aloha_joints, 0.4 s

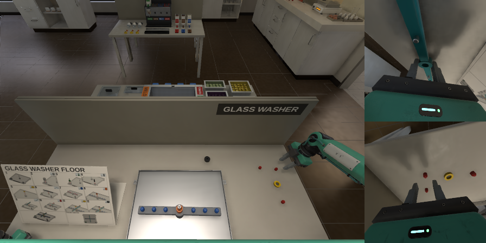R joints 36 54 -56 56 -86 66 -103, 553 -531 71, 0 34 -94, -100 -1 0, 39. L joints 43 80 -119 80 145 -38 20, 171 575 26, -20 -45 -87, 92 -39 0, 35. Torso joints 916. Base. Head 0 48. Camera 133 1 866, 67 0 -75, 0 -100 0
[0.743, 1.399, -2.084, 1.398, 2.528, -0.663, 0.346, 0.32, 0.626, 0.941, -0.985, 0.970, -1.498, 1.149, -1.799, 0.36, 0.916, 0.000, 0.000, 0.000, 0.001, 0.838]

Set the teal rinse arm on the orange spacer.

[0.865, 1.598, -2.052, 1.653, 2.123, -0.770, 0.510, 0.00, 0.625, 0.942, -0.985, 0.971, -1.498, 1.149, -1.799, 0.36, 0.917, 0.000, 0.000, 0.000, 0.002, 0.839]
